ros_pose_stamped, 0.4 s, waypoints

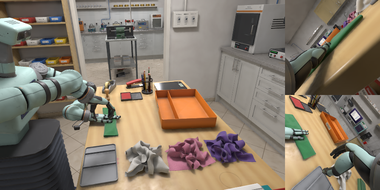R 468 -192 1052, 0 0 -100, 94 34 0, 44, tips 13 11 104, 18 68 106, 3 68 105. L 463 -1 874, 48 3 -88, -88 -5 -48, 23, tips 47 -88 62, 22 -120 81, 3 -127 89. Base. Camera 555 -868 1448, 11 90 -41, 99 -13 -3
right_pose: {position: {x: 0.4676, y: -0.1919, z: 1.0516}, orientation: {x: -0.574, y: -0.819, z: -0.001, w: 0.000}}
right_gripper: {position: 0.0440}
right_thumb: {thumb_x: 0.0126, thumb_y: 0.0111, thumb_z: 0.1044}
right_index: {index_x: 0.0178, index_y: 0.0677, index_z: 0.1056}
right_middle: {middle_x: 0.0033, middle_y: 0.0676, middle_z: 0.1052}
left_pose: {position: {x: 0.4626, y: -0.0006, z: 0.8736}, orientation: {x: -0.703, y: 0.667, z: -0.170, w: 0.181}}
left_gripper: {position: 0.0234}
left_thumb: {thumb_x: 0.0470, thumb_y: -0.0875, thumb_z: 0.0619}
left_index: {index_x: 0.0223, index_y: -0.1205, index_z: 0.0812}
left_middle: {middle_x: 0.0034, middle_y: -0.1265, middle_z: 0.0888}
base: {forward: 0.0000, left: 0.0000, turn_left: 0.000}

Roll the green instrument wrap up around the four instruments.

right_pose: {position: {x: 0.4676, y: -0.1919, z: 1.0515}, orientation: {x: -0.575, y: -0.818, z: -0.004, w: -0.001}}
right_gripper: {position: 0.0444}
right_thumb: {thumb_x: 0.0127, thumb_y: 0.0109, thumb_z: 0.1044}
right_index: {index_x: 0.0178, index_y: 0.0679, index_z: 0.1056}
right_middle: {middle_x: 0.0038, middle_y: 0.0681, middle_z: 0.1058}
left_pose: {position: {x: 0.4626, y: -0.0006, z: 0.8696}, orientation: {x: -0.703, y: 0.667, z: -0.170, w: 0.182}}
left_gripper: {position: 0.0224}
left_thumb: {thumb_x: 0.0464, thumb_y: -0.0871, thumb_z: 0.0625}
left_index: {index_x: 0.0220, index_y: -0.1199, index_z: 0.0815}
left_middle: {middle_x: 0.0034, middle_y: -0.1256, middle_z: 0.0887}
base: {forward: 0.0004, left: 0.0000, turn_left: 0.000}
